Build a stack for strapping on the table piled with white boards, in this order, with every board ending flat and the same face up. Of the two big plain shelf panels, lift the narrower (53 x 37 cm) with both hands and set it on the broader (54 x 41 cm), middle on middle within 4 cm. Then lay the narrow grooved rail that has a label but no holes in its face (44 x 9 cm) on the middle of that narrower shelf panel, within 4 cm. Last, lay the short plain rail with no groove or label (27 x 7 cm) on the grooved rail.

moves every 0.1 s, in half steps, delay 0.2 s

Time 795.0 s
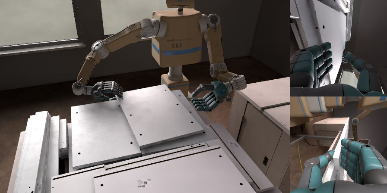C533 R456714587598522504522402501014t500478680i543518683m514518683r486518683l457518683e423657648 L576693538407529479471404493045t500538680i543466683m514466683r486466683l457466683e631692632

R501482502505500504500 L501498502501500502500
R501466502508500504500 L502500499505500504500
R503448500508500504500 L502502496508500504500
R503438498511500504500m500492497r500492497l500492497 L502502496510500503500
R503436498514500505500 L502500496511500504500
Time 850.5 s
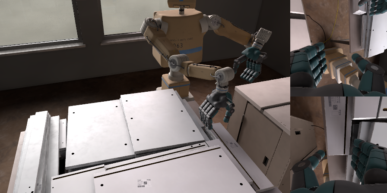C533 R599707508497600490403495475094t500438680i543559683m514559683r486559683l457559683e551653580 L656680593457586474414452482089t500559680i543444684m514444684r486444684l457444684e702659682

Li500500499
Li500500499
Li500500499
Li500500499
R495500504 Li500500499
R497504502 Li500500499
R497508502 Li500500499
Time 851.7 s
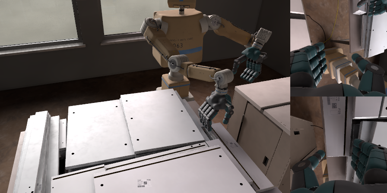C533 R598711507497600491403495475094t500438680i543559683m514559683r486559683l457559683e551653580 L656680593457586474414452482089t500559680i543444684m514444684r486444684l457444684e702659682

R497506502 Li500500499
R495508504 Li500500499
R497506502499498498500 Li500500499
R497508502 Li500500499
R495508504 Li500500499
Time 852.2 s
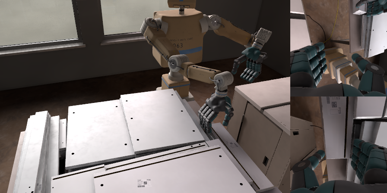C533 R599714507497600490404495474094t500438680i543559683m514559683r486559683l457559683e551653580 L656680593457586474414452482089t500559680i543444684m514444684r486444684l457444684e702659682

R495506504 Li500500499
R495506504 Li500500499
R498508504 Li500500499
R495496506 Li500500499
Li500500499
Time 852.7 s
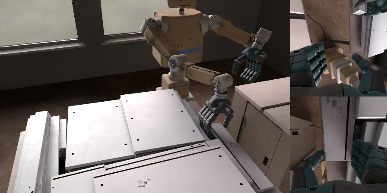C533 R599716506497599490404495474095t500438680i543559683m514559683r486559683l457559683e551652580 L656680593457586474414452482089t500559680i543444684m514444684r486444684l457444684e702659682

Li500500499
Li500500499
Li500500499
Li500500499
R496496505t500504500i500496500m500496500r500496500l500496500 Li500500499
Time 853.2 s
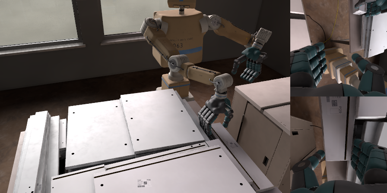C533 R599716506498599490404495474095t500438680i543559683m514559683r486559683l457559683e551653581 L656680593457586474414452482089t500559680i543444684m514444684r486444684l457444684e702659682

Rt500510500i500491500m500491500r500491500l500491500 Li500500499
Rt500502500i500499500m500499500r500499500l500499500 Li500500499
Rt500508500i500497500m500497500r500497500l500497500 Li500500499
Rt500517499i500494500m500494500r500494500l500494500 Li500500499
Rt500526497i500489500m500489500r500489500l500489500 Li500500499
Li500500499
Rt500526496i500486499m500486499r500486499l500487499 Li500500499
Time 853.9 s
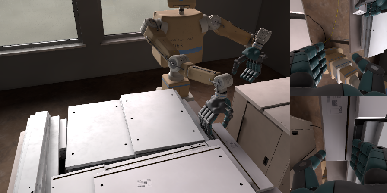C533 R599716506497599490404495474085t500444680i543555683m514555683r486555683l457555683e551653581 L656680593457586474414452482089t500559680i543444684m514444684r486444684l457444684e702659682

Li500500499
Rl500487499 Li500500499
Ri500487499 Li500500499
Li500500499
Li500500499
R501496507 Li500500499
R506494511 Li500500499
R507494522502500499500 Li500500499
R503494536 Li500500499
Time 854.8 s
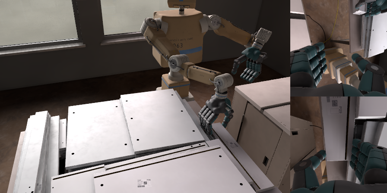C533 R599716507497599490404495474083t500445680i543554683m514554683r486554683l457554683e552653581 L656680593457586474414452482089t500559680i543444684m514444684r486444684l457444684e702659682

R495494549504498499500 Li500500499
R488494560507498499500 Li500500499
R484496561508500501500 Li500500499
R484498561507500502500 Li500500499
R486496551507500502500 Li500500499
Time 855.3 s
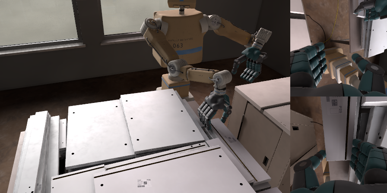C533 R599715519497600494404496474083t500445680i543554683m514554683r486554683l457554683e550666588 L656680593457586474414452482089t500559680i543444684m514444684r486444684l457444684e703659682

R489496544507500502500 Li500500499
R489496534 Li500500499
R489498529506500501500 Li500500499
R492496519 Li500500499
Li500500499
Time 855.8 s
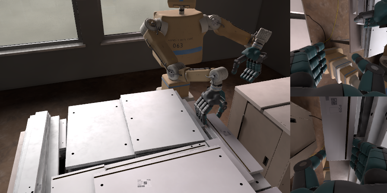C533 R596715530495600497404495474083t500445680i543554683m514554683r486554683l457554683e550674595 L656680593457586474414452482089t500559680i543444684m514444684r486444684l457444684e702660682

Li500500499
Li500500499
Li500500499
Li500500499
Li500500499
R500496503 Li500500499
Li500500499
R498496501 Li500500499
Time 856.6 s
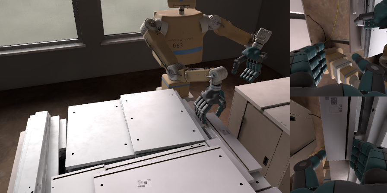C533 R596716530495600498404495474083t500445680i543554683m514554683r486554683l457554683e550674595 L656680593457586474414452482089t500559680i543444684m514444684r486444684l457444684e702660682

Li500500499
R497496502502498499500 Li500500499
Rt500518498i500491499m500491499r500491499l500492499 Li500500499
R498496501500500500500t500505500i500497500m500497500r500497500l500498500 Li500500499
Rt500499500i500501500m500501500r500501500l500501500 Li500500499
Rt500499500i500502500m500502500r500502500l500502500 Li500500499
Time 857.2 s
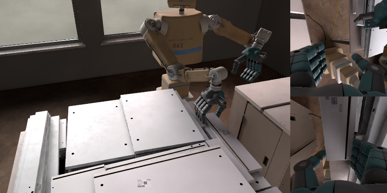C533 R596716530495600498404495474084t500445680i543554683m514554683r486554683l457554683e550674595 L656680593457586474414452482089t500559680i543444684m514444684r486444684l457444684e702660682

Rt500499500i500502500m500502500r500502500l500502500 Li500500499
Rt500498500i500503500m500503500r500503500l500502500 Li500500499
Rt500495500i500504500m500504500r500505500l500503500 Li500500499
Rt500494500i500502500l500502500 Li500500499
Rt500496500m500501500r500502500 Li500500499
Rr500499500 Li500500499
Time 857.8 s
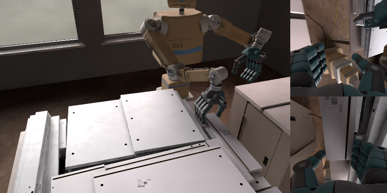C533 R596716530495600498404495474092t500441680i543559683m514559683r486559683l457559683e550674594 L656680593457586474414452482089t500559680i543444684m514444684r486444684l457444684e702660682

Rr500499500 Li500500499
Li500500499
Li500500499
Li500500499
Li500500499
R497498500 Li500500499
R501496484497500500500 Li500500499
R507492467496500498500 Li500500499
R512492453495498496500 Li500500499
R511492446493498498500 Li500500499
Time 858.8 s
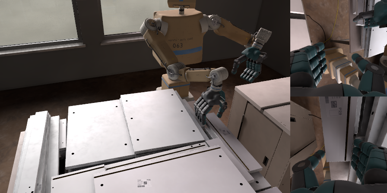C533 R597715527496600497404495474095t500438680i543559683m514559683r486559683l457559683e550671592 L656680593457586474414452482089t500559680i543444684m514444684r486444684l457444684e702660682

R510494447492500499500 Li500500499
R510494451492500496500 Li500500499
R508498455492498496500 Li500500499
R508498461 Li500500499
R505498474496500498500 Li500500499
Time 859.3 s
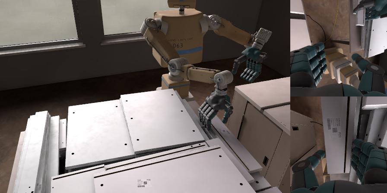C533 R601715512497600492404495473095t500438680i543559683m514559683r486559683l457559683e552658583 L656680593457586474414452482089t500559680i543444684m514444684r486444684l457444684e702659682

R501496484 Li500500499
R498498497 Li500500499
Li500500499
Li500500499
Li500500499
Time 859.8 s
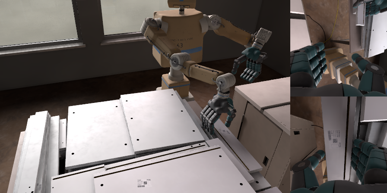C533 R602716507498600491404495473095t500438680i543559683m514559683r486559683l457559683e553650581 L656680593457586474414452482089t500559680i543444684m514444684r486444684l457444684e702659682

Li500500499
Li500500499
R495496509 Li500500499
Li500500499
R493496508 Li500500499
Li500500499
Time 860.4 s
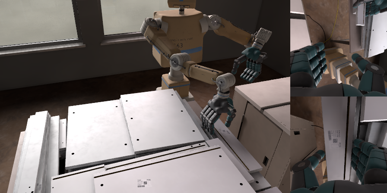C533 R602716508498600490404495473095t500438680i543559683m514559683r486559683l457559683e553651581 L656680593457586474414452482089t500559680i543444684m514444684r486444684l457444684e702659682

Li500500499
Rt500501500m500499500 Li500500499
Rt500507500i500494500m500494500r500494500l500494500 Li500500499
Rt500512500i500488500m500488500r500488500l500488500 Li500500499
Rt500502500i500499500m500499500r500499500l500499500 Li500500499
Rt500507500i500499500m500499500r500499500l500499500 Li500500499
